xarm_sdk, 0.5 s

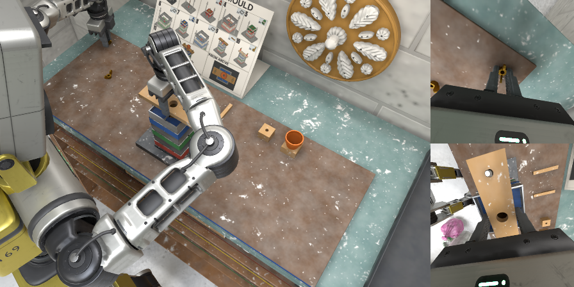R 420 63 1072, 0 -1 -100, 96 28 0, 53. L 474 592 876, -1 0 -100, 81 59 -1, 16. Base. Camera 96 -516 1893, 34 42 -84, 78 -62 0
right.set_servo_cartesian([419.6, 62.6, 1071.9, 180.0, 0.6, 106.2])
right.set_gripper_position(412)
left.set_servo_cartesian([474.2, 591.7, 876.0, -179.5, 0.0, 126.0])
left.set_gripper_position(123)
base.move(0.0, 0.0, 0.0)

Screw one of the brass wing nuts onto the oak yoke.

right.set_servo_cartesian([419.5, 62.6, 1071.9, 180.0, 0.6, 106.7])
right.set_gripper_position(528)
left.set_servo_cartesian([474.0, 591.9, 876.3, -179.6, 0.0, 126.0])
left.set_gripper_position(61)
